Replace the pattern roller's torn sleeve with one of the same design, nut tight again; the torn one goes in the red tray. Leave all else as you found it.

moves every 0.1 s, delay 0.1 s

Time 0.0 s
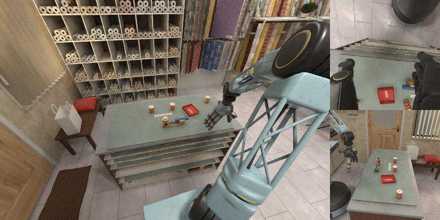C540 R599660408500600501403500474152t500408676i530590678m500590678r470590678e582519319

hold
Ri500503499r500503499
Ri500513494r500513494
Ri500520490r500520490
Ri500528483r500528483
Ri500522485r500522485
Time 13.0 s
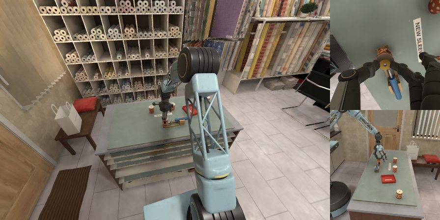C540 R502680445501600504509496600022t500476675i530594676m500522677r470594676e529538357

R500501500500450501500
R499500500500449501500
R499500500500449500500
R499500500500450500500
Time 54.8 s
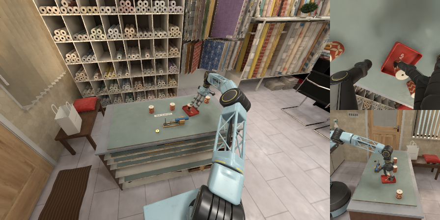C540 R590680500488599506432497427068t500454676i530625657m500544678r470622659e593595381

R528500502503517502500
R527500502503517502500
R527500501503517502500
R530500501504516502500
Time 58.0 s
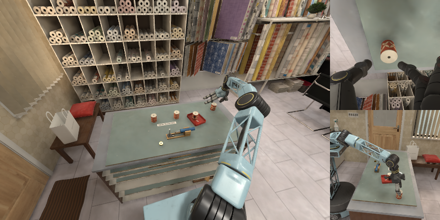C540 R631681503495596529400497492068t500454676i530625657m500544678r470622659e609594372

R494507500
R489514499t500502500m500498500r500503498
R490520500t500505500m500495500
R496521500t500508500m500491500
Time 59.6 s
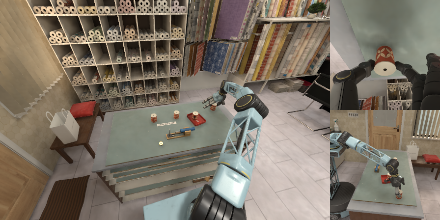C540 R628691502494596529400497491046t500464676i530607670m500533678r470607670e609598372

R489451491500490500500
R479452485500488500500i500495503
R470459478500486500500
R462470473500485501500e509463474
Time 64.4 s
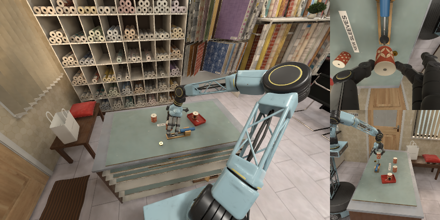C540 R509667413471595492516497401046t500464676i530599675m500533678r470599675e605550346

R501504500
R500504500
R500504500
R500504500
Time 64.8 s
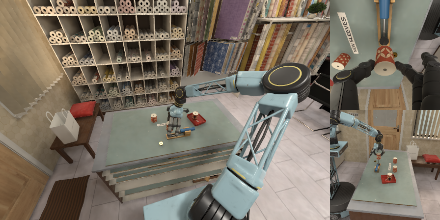C540 R510669413471595492516497401046t500464675i530599675m500533678r470599675e605551347

R499504500
R499504500
R500504500
R501505500
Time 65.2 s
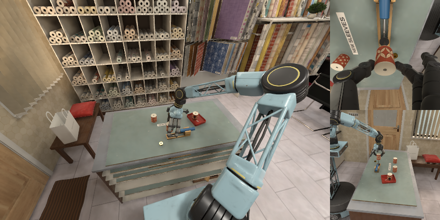C540 R510671413471595492516497401046t500464675i530599675m500533678r470599675e605552348

R500504500
hold
hold
hold
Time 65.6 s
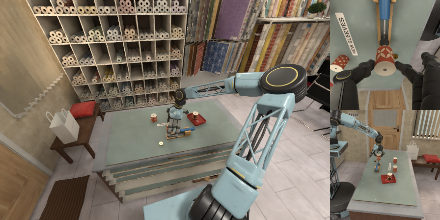C540 R510672413471595492516497401046t500464676i530599675m500533678r470599675e605552348

R500508500
R500517500
R499525500
R499526500
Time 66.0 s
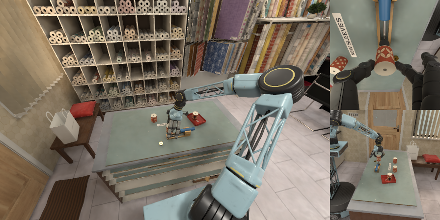C540 R510677413471595492516497401046t500464676i530599675m500533678r470599675e605554350

R499524500
R499520500
R500515500
R500511499t500510497m500484496
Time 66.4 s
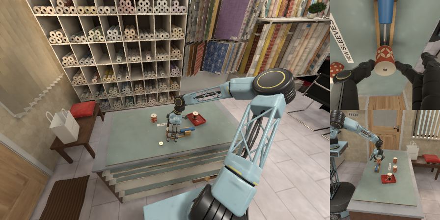C540 R510687413471595492516497401046t500464675i530599675m500533678r470599675e604558354

R499506500500499500500t500503499m500495499
R499502500500497500500t500499500m500501500
hold
Rt500499500
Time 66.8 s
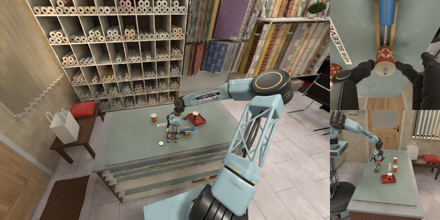C540 R510689413471595491518496402048t500463675i530599675m500535678r470599675e604560356

Rt500499500m500501500
Rt500497500m500503500
Rt500492500i500509495m500507500r500508495
Rt500491500i500515491m500509500r500514491
Ri500515491r500515490
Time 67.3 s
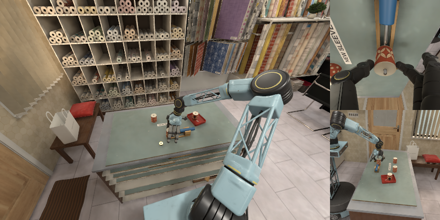C540 R510689413471595491519497402058t500458675i530603673m500539678r470603673e604560356

Ri500512492r500515489
R500498500500500499500i500508494r500512490
R499490499500500498500r500509493
R496480496501500497500t500502500i500508493m500498500r500506495e494486492
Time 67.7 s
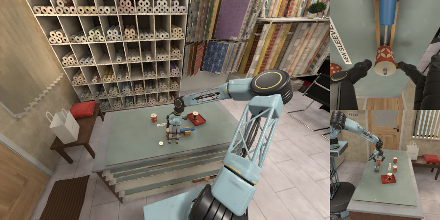C540 R510688413472596491519496402068t500453675i530618663m500544678r470620660e604560356

R489472489502499495500t500505500m500495500e485474488
R481471480502499493500t500509500m500492500
R471481472502499491500t500511500m500489500
R467498467503499490500t500501500i500501499m500498500
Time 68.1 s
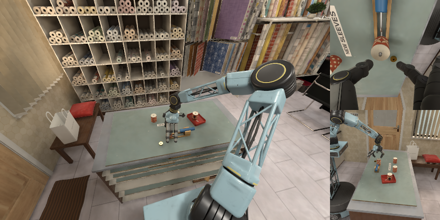C540 R504677407479598494519498402057t500459676i530623658m500539678r470625657e597550352

R471518471503498490500t500505499i500499501m500491498r500496503e451482510
R477531478503498490500t500502500i500501499m500499500r500500501e457499520
R486539487502499492500t500504501m500496501e464509525
R492539492502499493500t500504501e468511523
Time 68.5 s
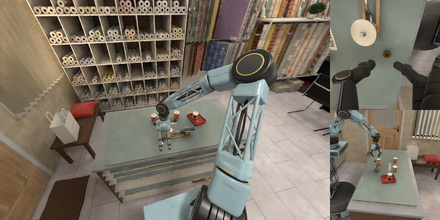C540 R494686397494600498521499402046t500463675i530623659m500533677r470623658e578542355

R497531496502499495500t500504499i500501499m500494499r500499501
R498523499501500497500t500501500i500502498m500499500r500501500
R500512500t500501500
R500504500500500499500i500503497
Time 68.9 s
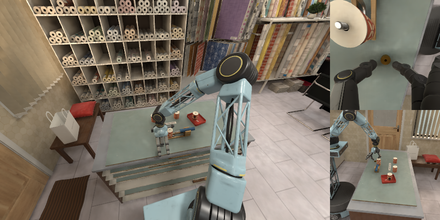C540 R492698395500600499521499402040t500467675i530622659m500530678r470625657e568547363

R501500500
hold
hold
R500501499
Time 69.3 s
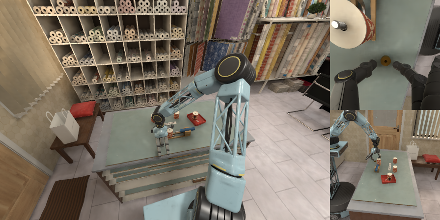C540 R492698395500600499522499402041t500467676i530622659m500531678r470624658e567547364

R501504499
R501506499
R501506500
R500505500
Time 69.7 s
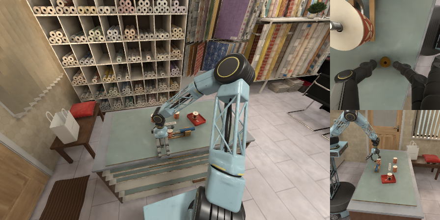C540 R493700395500600499521499402041t500467676i530622659m500531678r470624658e567548364

R500505500
R500504500
R500504499
R500504499
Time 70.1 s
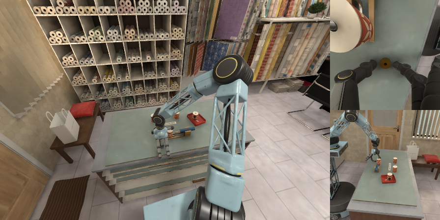C540 R493702395500600499522499402041t500467676i530622659m500531678r470624658e566549365

R500504500
R500500500
hold
hold
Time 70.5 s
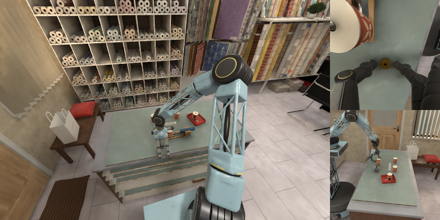C540 R493702395500600499522499402041t500467676i530622659m500531678r470624658e566549365

hold
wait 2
Rt500503500i500503497m500496500
Rt500507500m500493500
Rt500510500m500495500
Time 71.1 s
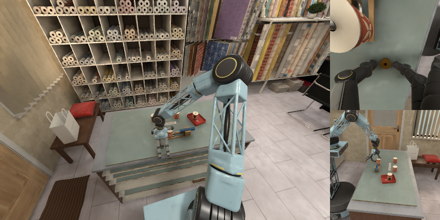C540 R493702395500600499522499402038t500468676i530622660m500529678r470624658e566549366

Rt500505500i500503497m500495500
Rt500505500m500495500
Rt500502499i500503497m500496499r500500499
Rt500505498i500501499m500492497r500498501
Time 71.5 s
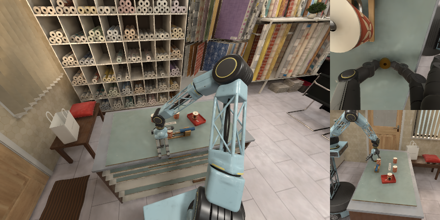C540 R493702395500600499522499402027t500474676i530621660m500524678r470624658e566549366

Rt500509497i500497503m500487495r500494505
Rt500509497i500493505m500487495r500493505
Rt500510497i500492506m500487496r500494505
Ri500492506r500496503
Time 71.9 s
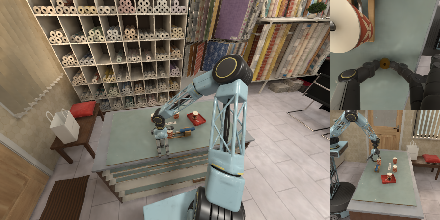C540 R493702395500600499522499402024t500475675i530615665m500522677r470612667e566549366

Ri500492505r500498501
Ri500493504r500498501
R500494500500498500500i500496502r500498501
R501482500501494500500i500494503r500495503
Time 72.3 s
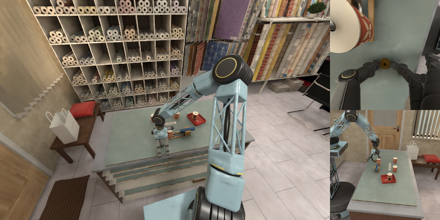C540 R493702395500600499522499402024t500475675i530606671m500522677r470608670e566549366

R501471500501490500500i500493504r500494503
R501464501501486500500
R503463503500484500500i500495502r500496502
R505464505500483501500r500495503
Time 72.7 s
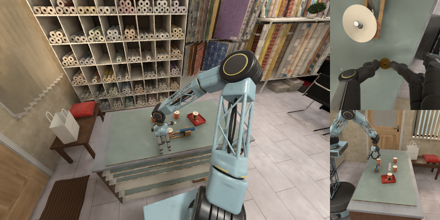C540 R493690395500600501537500407024t500475675i530599675m500522678r470602673e570544360

R507468507500483501500e524495486
R511471512501483501500i500497501e525499488
R517478518501484500500
R522488523500484500500
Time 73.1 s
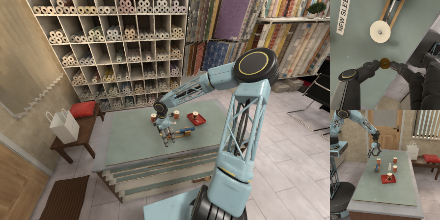C540 R497677399499600502558502419024t500475675i530596676m500522678r470598676e579541353

R523496524500486501500
R520500521500490501500
R514500514501494500500
hold
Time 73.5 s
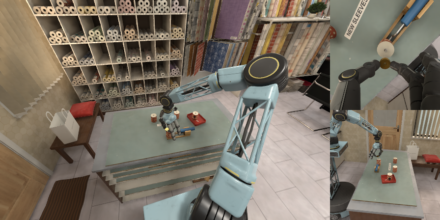C540 R505675408498600501572502430024t500475675i530594676m500522678r470598676e588545353

hold
hold
R500499500
R501500501
R502500502
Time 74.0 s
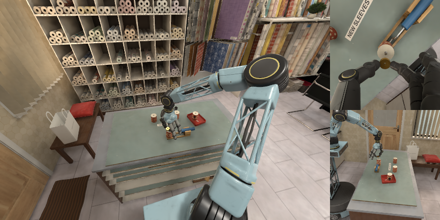C540 R506675409498600502573502431024t500475675i530594676m500522678r470598676e589546353

R504501503
R504501504
R504502504
R504502504
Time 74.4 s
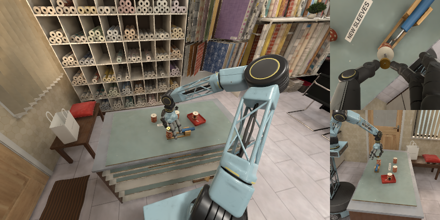C540 R507676410498600502573502431024t500475675i530594676m500522678r470598676e590546353

R505502504
R505501504
R503501504
R501502502
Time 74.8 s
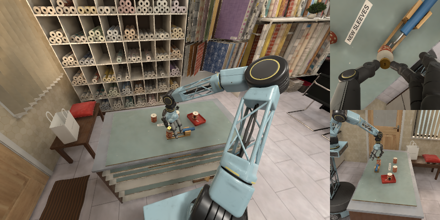C540 R509677412498600502573502431024t500475675i530594676m500522678r470598676e591547353

R500503500
R500503499
R500503500
R500503500
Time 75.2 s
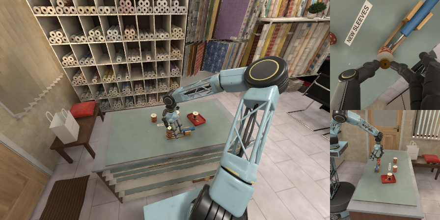C540 R510678412498600502573502431024t500475675i530594676m500522678r470598676e591548354

R500503500
R500503500
R500503500
R500500500
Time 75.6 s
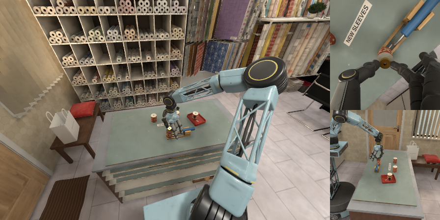C540 R510679412498600502573502431024t500476675i530594676m500523678r470598676e591549355

hold
hold
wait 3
R499500499500519500500
R499500499499538500500t500511496m500483494r500501499
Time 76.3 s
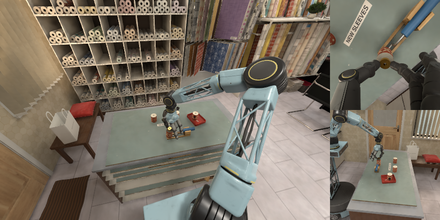C540 R510679412498600502573502431024t500476675i530594676m500522678r470598676e591548354

R499500499500547500500
R499500500500547500500t500512496m500482493r500500499
R499500500500548499500r500498501
R499500500500549499500r500497501e474485495
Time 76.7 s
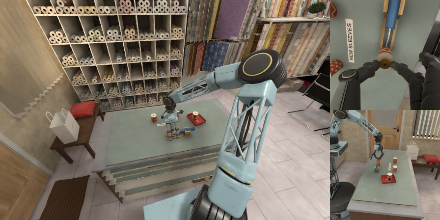C540 R510679412499600502522502402023t500476675i530594676m500522677r470598675e581541352

R499500500500549500500
R500500499500550500500
R499500499499551500500
R498500500500552499500
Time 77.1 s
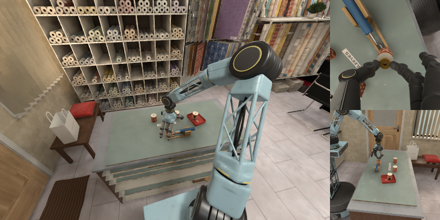C540 R509679412501600502453502412023t500476675i530594676m500522677r470595676e570534349

R499500500500552499500
R499500500500552500500
R499500500500551500500
R500500500500551500500
